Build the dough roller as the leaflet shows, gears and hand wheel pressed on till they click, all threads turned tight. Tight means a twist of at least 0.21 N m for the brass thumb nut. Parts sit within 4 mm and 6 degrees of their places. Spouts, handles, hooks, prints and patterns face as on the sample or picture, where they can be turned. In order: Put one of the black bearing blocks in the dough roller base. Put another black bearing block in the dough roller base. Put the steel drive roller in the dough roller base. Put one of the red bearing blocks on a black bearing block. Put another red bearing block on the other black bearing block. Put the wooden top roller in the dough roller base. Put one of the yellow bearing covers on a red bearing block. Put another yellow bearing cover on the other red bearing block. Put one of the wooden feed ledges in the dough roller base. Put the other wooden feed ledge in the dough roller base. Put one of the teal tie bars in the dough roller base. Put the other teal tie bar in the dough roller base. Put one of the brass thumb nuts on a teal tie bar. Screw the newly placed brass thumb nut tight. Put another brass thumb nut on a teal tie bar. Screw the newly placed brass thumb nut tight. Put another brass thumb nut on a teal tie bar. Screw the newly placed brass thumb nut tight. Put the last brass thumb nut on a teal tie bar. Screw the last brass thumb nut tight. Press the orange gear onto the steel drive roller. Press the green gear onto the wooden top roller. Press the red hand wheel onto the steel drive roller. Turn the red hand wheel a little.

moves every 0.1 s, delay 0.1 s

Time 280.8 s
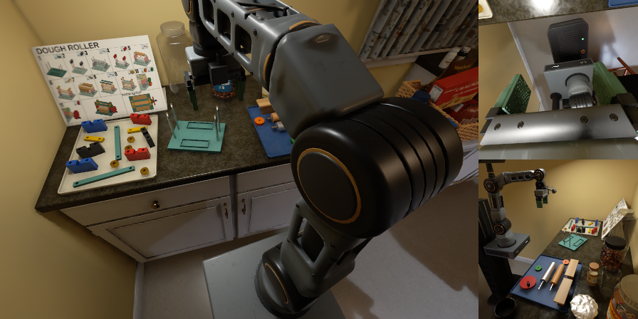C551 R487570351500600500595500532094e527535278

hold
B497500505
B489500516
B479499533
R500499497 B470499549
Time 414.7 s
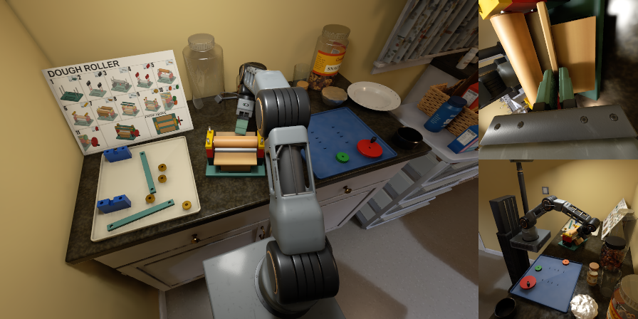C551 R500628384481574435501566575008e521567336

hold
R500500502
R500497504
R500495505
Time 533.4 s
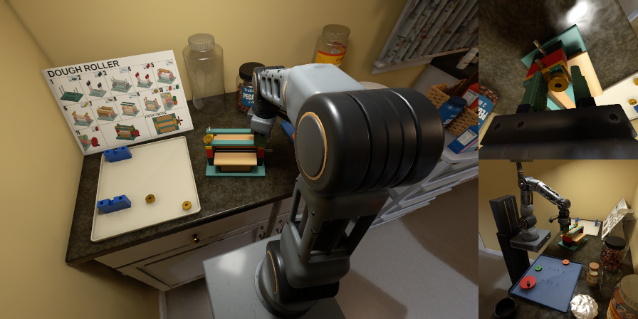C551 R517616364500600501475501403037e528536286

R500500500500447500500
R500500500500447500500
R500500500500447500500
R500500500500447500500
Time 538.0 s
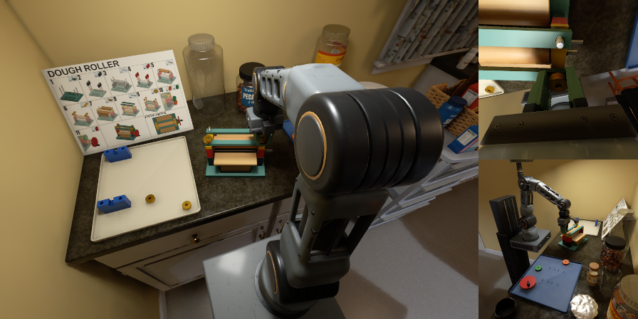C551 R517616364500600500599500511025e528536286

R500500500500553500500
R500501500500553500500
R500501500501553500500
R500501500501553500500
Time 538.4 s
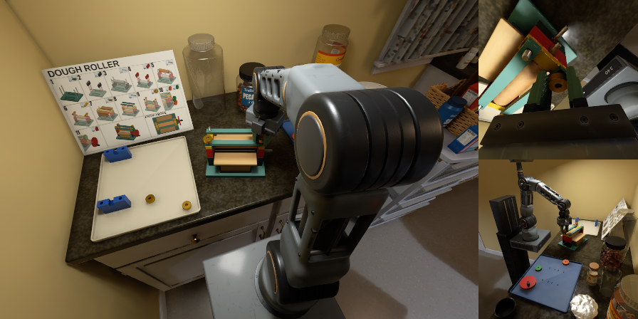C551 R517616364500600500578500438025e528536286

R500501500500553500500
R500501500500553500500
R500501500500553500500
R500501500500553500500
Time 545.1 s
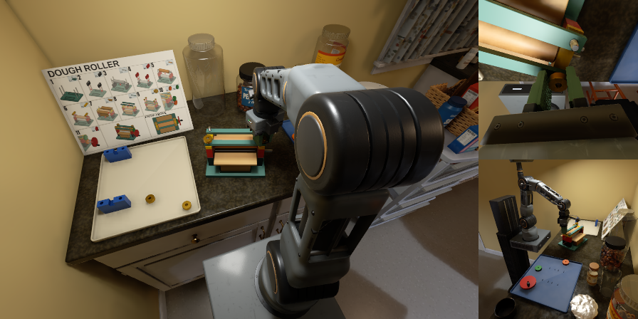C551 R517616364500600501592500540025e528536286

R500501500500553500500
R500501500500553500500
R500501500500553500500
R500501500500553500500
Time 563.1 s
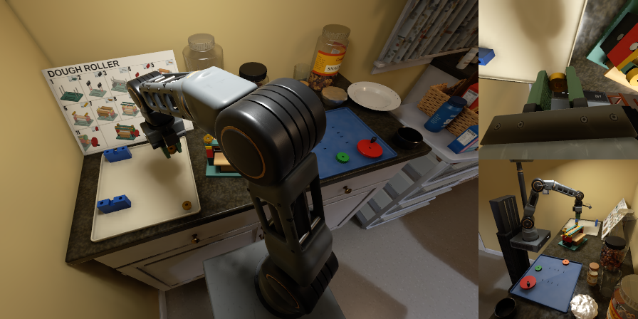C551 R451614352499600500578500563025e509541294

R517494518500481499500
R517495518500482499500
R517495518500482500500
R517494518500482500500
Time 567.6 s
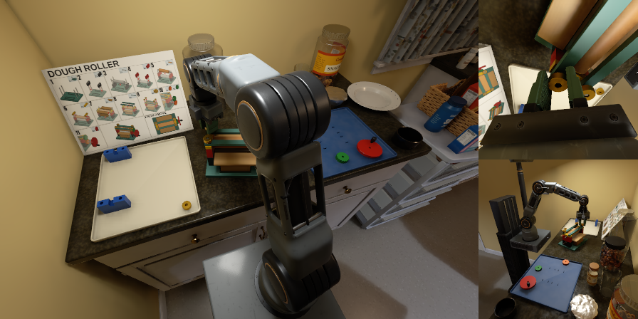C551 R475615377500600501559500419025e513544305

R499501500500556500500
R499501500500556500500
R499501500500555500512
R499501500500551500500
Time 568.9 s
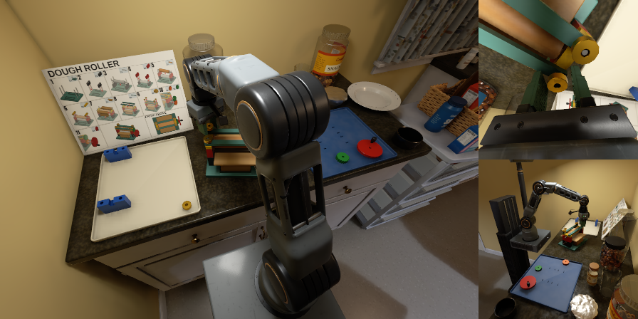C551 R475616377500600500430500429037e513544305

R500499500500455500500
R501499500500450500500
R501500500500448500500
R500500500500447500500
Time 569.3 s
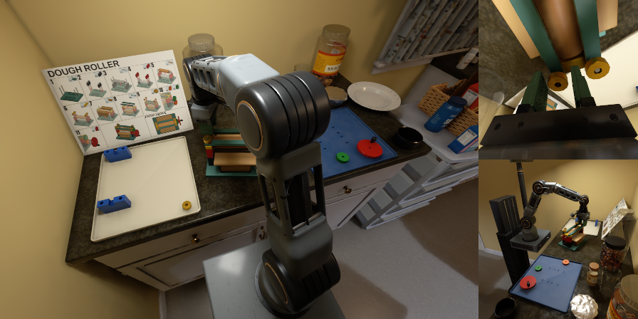C551 R475615377500600501490501400037e513544305

R500500500500447500500
R500500500500447500500
R500500500500447500500
R500500500500447500500
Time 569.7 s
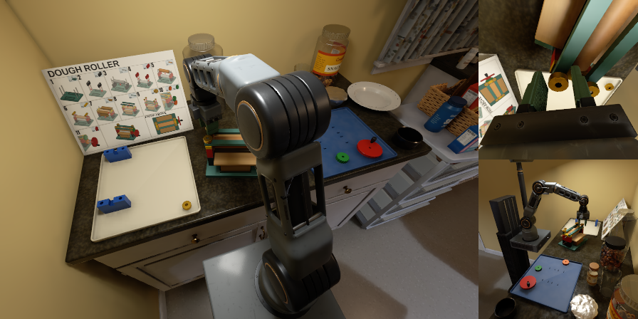C551 R475615377500600501564501423037e513544305

R500500500500447500500
R500500500500447500500
R500500500500447499500
R500500500500447499500
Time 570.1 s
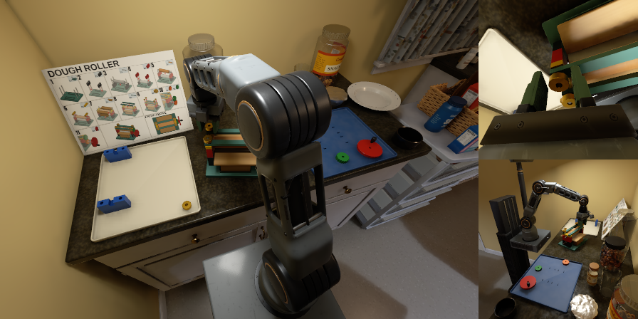C551 R475615377500600501600500491037e513544305

R500500500499447500500
R500500500499447500500
R500500500500447500500
R500500500500447500500
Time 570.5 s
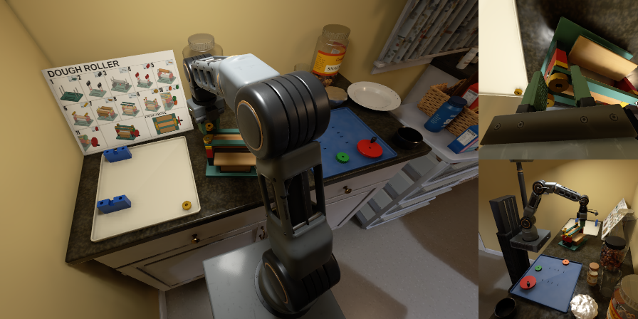C551 R475615377500600500577500564037e513544305

R500500500500447500500
R500500500500447500500
R500500500500447500500
R500500500500447500500
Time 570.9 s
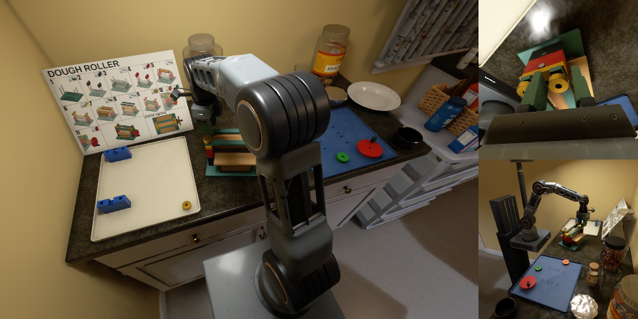C551 R475615377500600500509500600037e513544305

R500500500500447500500
R500500500500446500500
R500500500500446500500
R500500500500447500500
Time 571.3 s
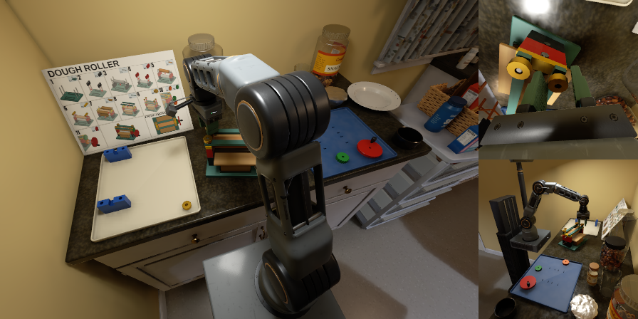C551 R475615377500600500435500576037e513544305

R500500500500447500500
R500499500500448500463
R500499500500453500500
R501500500500460500500
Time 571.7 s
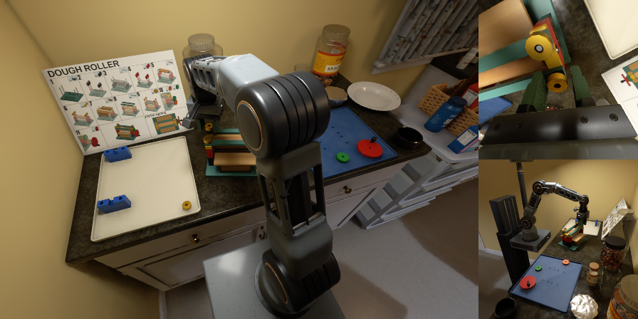C551 R475615377500600500400500509037e513544305

R501500500500476500500
R500500500
R499500500500499500500
hold
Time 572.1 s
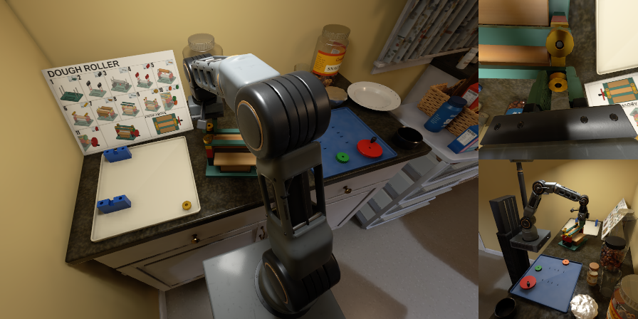C551 R475615377500600500402500480025e513544305

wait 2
R499500500500516500500
R499500500500534500500
R499500500500545500500
R499500500500551500500
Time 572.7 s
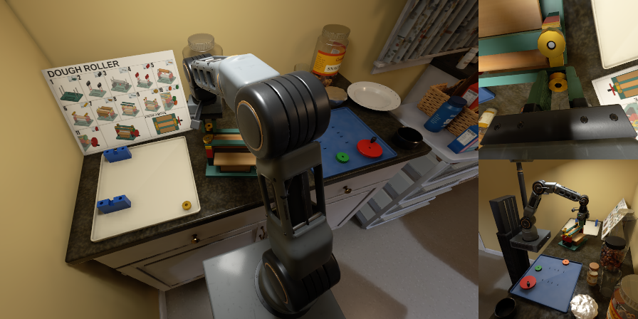C551 R475615377500600500400500503025e513544305

R499500500500554500500
R499500500501554500500
R499500500501554500500
R499500500500554500500
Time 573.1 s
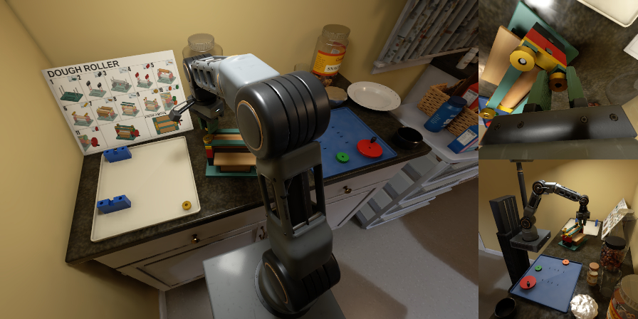C551 R475615377500600500430500571025e513544305

R499500500500554500500
R500500500500554500500
R500500500500554500500
R500500500500554500500
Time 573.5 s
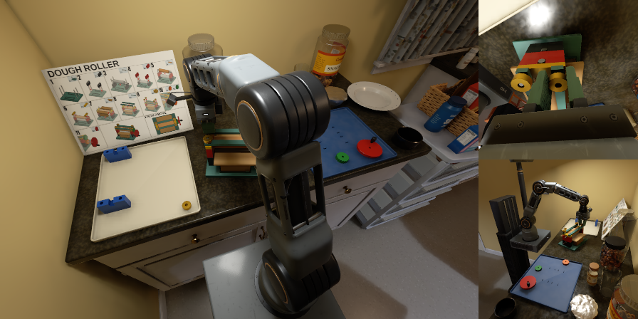C551 R475615377500600500511500599025e513544305

R500500500501553500500
R500500500501553500500
R500500500500553500500
R500500500500553500500
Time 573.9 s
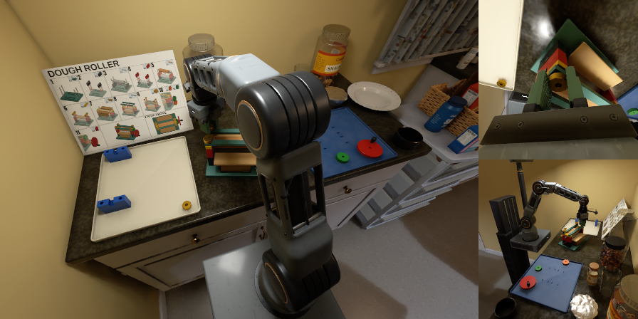C551 R475615377500600500572500569025e513544305

R500501500501553500500
R500501500500553500500
R500501500500553500500
R500501500500553500500
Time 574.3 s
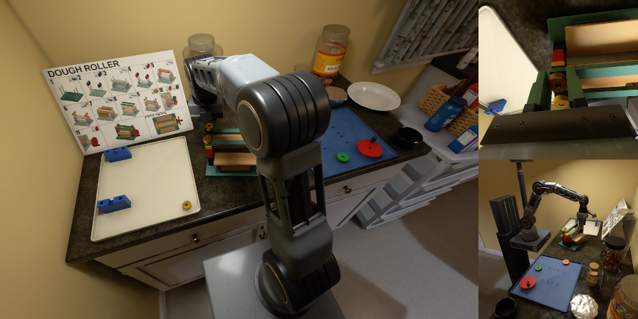C551 R475615377500600500600500498025e513544305

R500501500500553500500
R499501500500553500500
R499501500500553500500
R499501500500553500500
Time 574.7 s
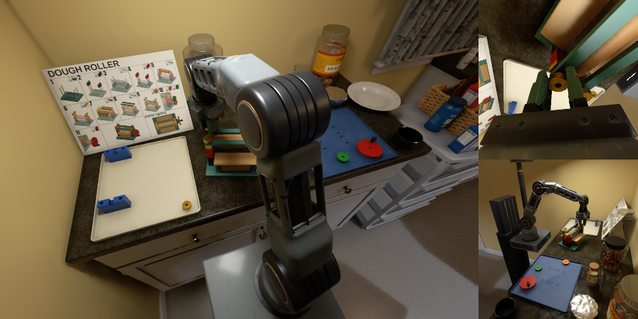C551 R475615377500600500569500428025e513544305

R499501500500553500500
R499501500500553500500
R499501500500553500500
R499501500500553500512
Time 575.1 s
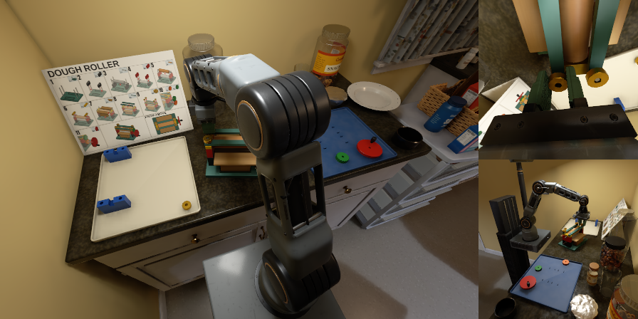C551 R475615377500600500497500400025e513544305

R499501500500548500500
R499501500500540500500
R499501500500524500500
hold
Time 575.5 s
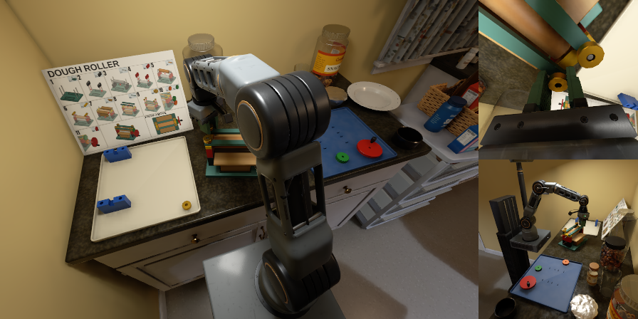C551 R475615377500600501433500425025e513544305

hold
hold
hold
hold
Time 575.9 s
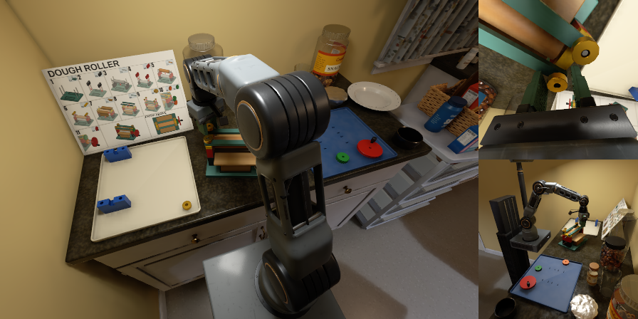C551 R475616377500600500428500430037e513544305

R500499500500484500500
R501499500500466500500
R501499500500455500500
R500499500500450500500
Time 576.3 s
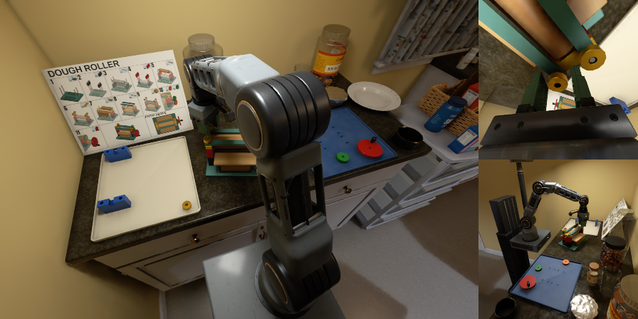C551 R475615377500600501462500407037e513544305

R500500500500447500500
R500500500500447500500
R500500500500447500500
R500500500500447500500
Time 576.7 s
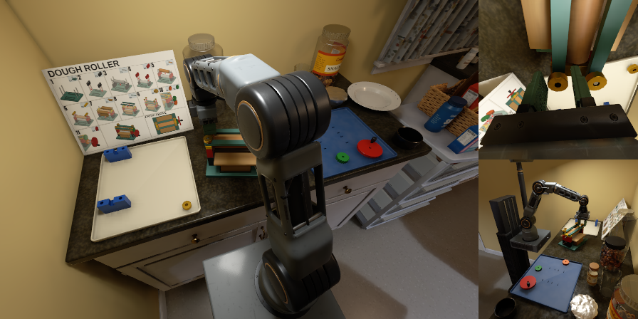C551 R475615377500600501530501405037e513544305

R500500500500447500500
R500500500500447500500
R500500500500447500500
R500500500500447500500
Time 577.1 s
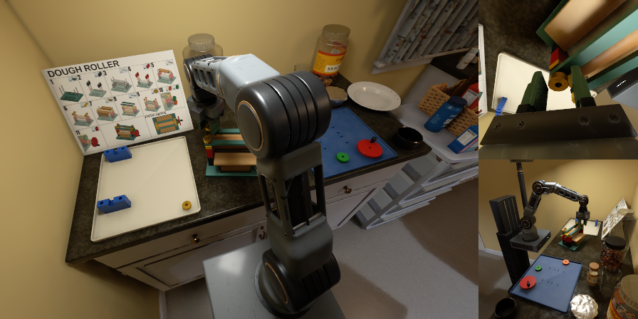C551 R475615377500600501589501454037e513544305

R500500500500447499500
R500500500500447499500
R500500500500447500500
R500500500500447500500
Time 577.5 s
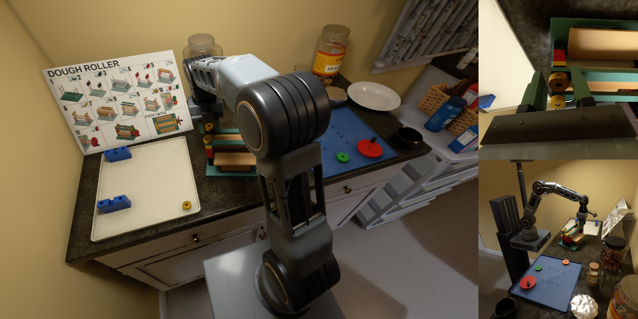C551 R475615377500600501595500531037e513544305

R501500500500447500500
R500500500500447500500
R500500500500447500500
R500500500500447499500
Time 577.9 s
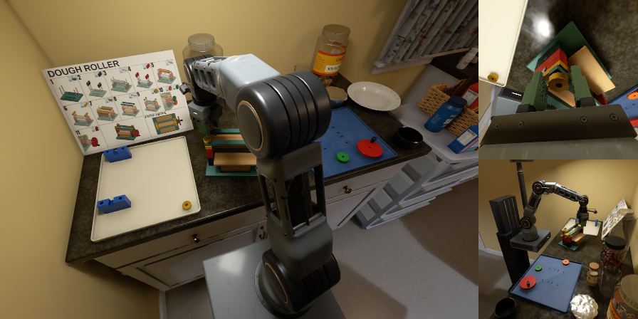C551 R475615377500600501545499589037e513544305

R500500500500447499500
R500500500500447500500
R500500500500448500500
R500499500500447500500
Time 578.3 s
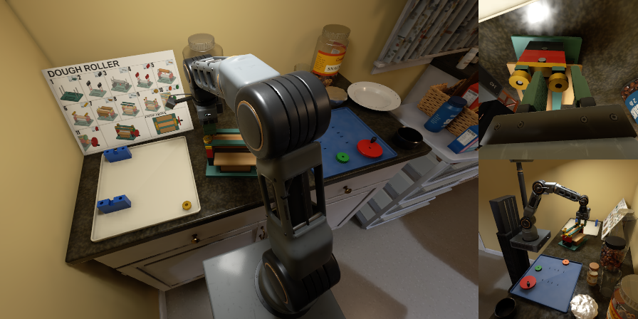C551 R475615377500600501469499595037e513544305

R500499500500447500500
R500500500500447500500
R500500500500447500500
R500500500500448500463
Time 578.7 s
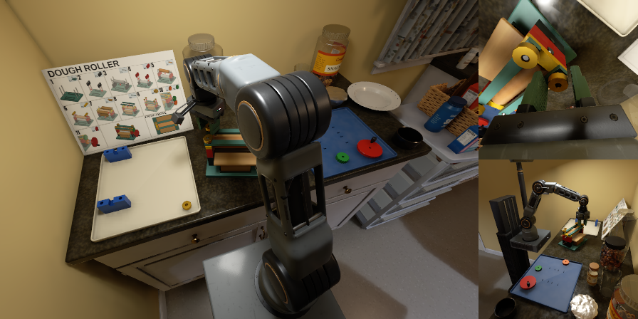C551 R475615377500600501411499545037e513544305

R500500500500453500500
R500500500500460500500
R500500500500476500500
hold
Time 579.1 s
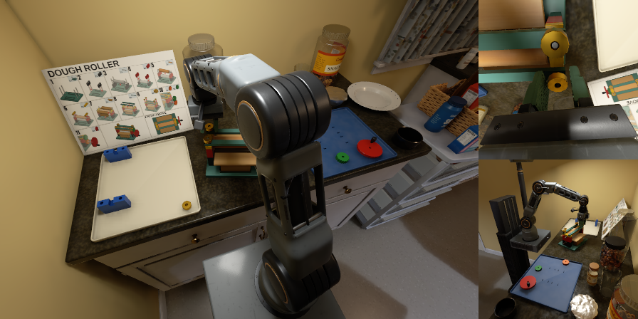C551 R475615377500600501402500482030e513544305

R499500500500499500500
hold
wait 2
R500500500500517500500
R500500500500534500500
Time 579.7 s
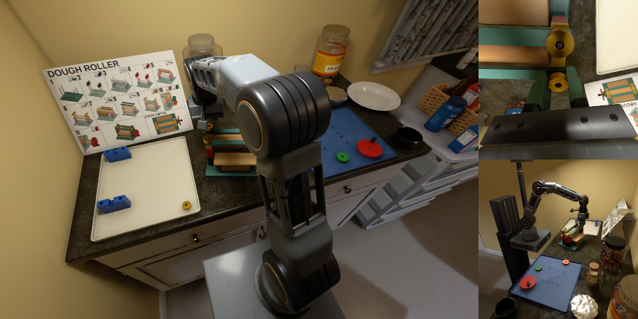C551 R475615377500600501402500479026e513544305

R500500500500545500500
R500500500500550500500
R500500500500552500500
R500500500500553500500
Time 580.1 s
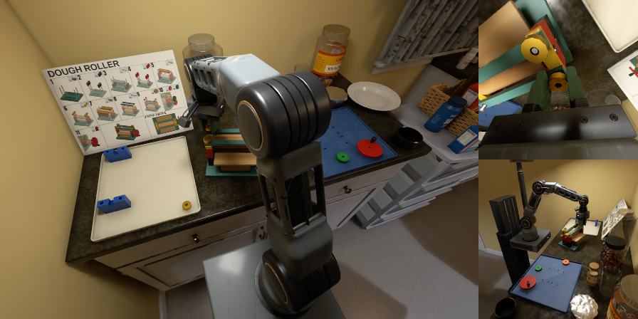C551 R475615377500600501408500539026e513544305

R500500500500553500500
R500500500500553500500
R500500500500553500500
R500500500500554500500
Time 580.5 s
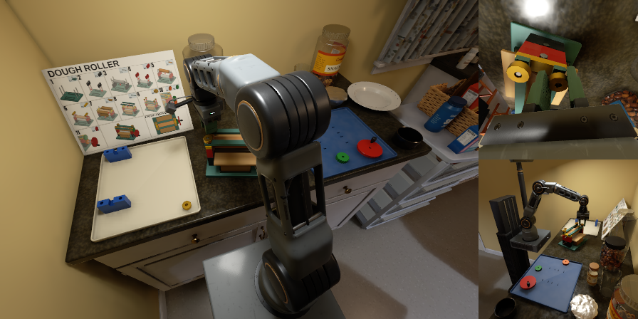C551 R475615377500600501462499593026e513544305

R500500500500554500500
R500500500500553500500
R500500500500553500500
R500500500500553500500
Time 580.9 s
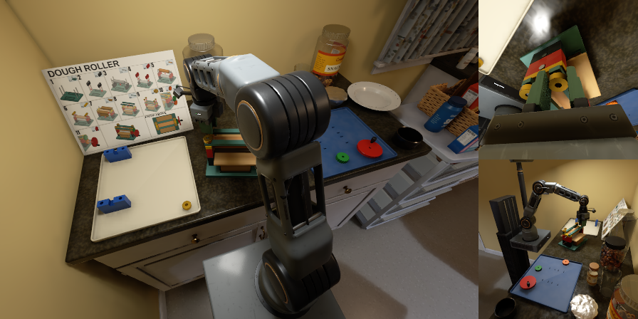C551 R475615377500600500540500592026e513544305

R500500500500553500500
R500500500500553500500
R500500500500553500500
R500500500500553500500
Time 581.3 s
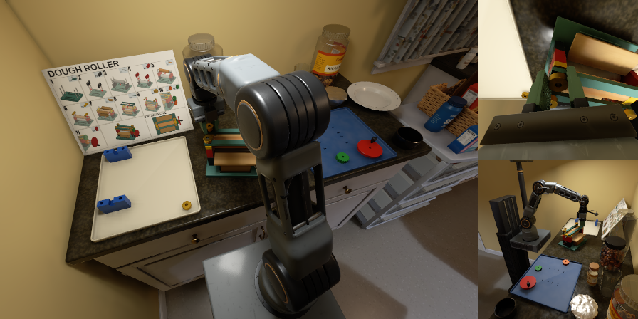C551 R475615377500600500596500527026e513544305

R500500500500553500500
R500500500500553500500
R500500500500553500500
R500500500500554500500
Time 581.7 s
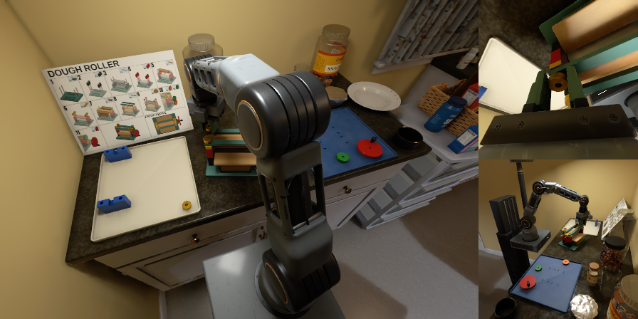C551 R475616377500600500591500460026e513544305

R500500500500554500500
R500500500500553500500
R499500500500553500500
R499500500500553500500
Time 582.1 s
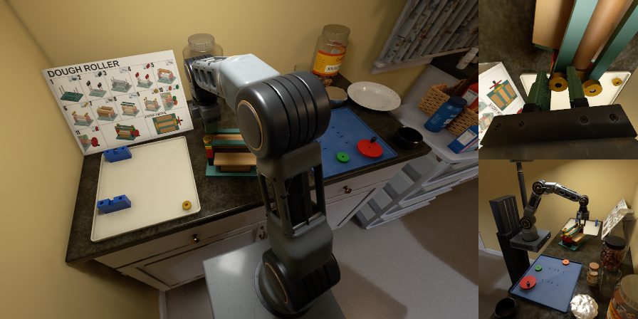C551 R475616377500600500535500406026e513544305

R499500500500553500500
R499500500500552500511
R499500500500547500500
R499500500500540500500
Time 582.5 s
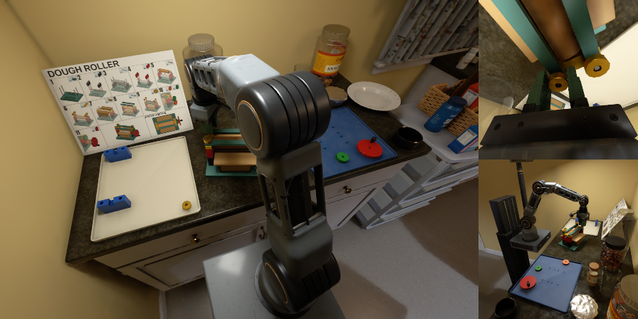C551 R475616377500600500459500409026e513544305

R499500500500524500500
hold
R500501500500501500500
hold
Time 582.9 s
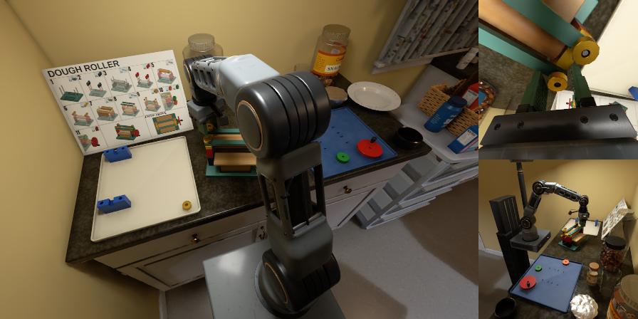C551 R475616377500600501428500431037e513544305

hold
hold
R501499500500484500500
R501499500500466500500
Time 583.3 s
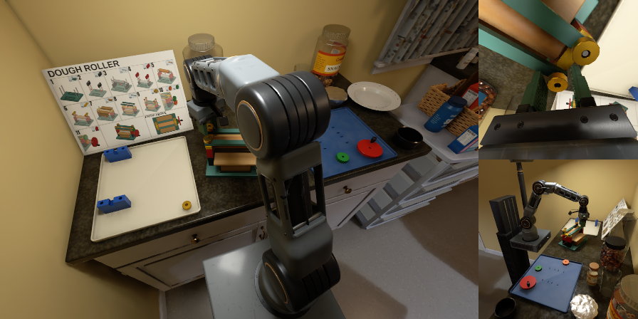C551 R475616377500600501430500429037e513544305

R500500500500455500500
R500500500500450500500
R500500500500447500500
R500500500500447500500
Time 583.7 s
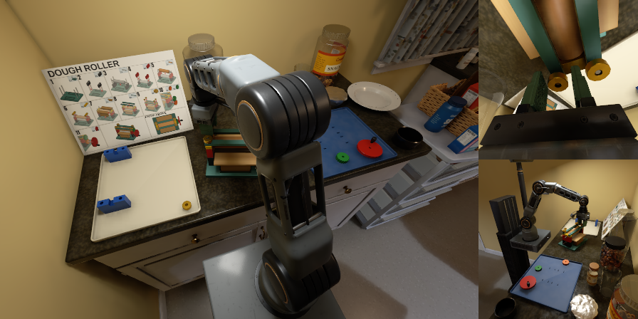C551 R475616377500600501490500400037e513544305

R500500500500447499500
R500500500500447499500
R500500500500447500500
R500500500500447500500
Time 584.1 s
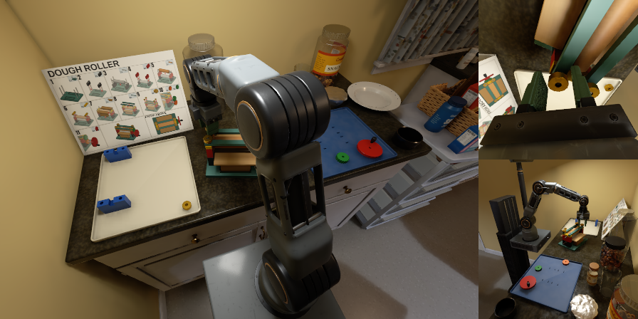C551 R475616377500600501564500423037e513544305

R500500500500447500500
R500500500500447500500
R500500500499447500500
R500500500499447500500
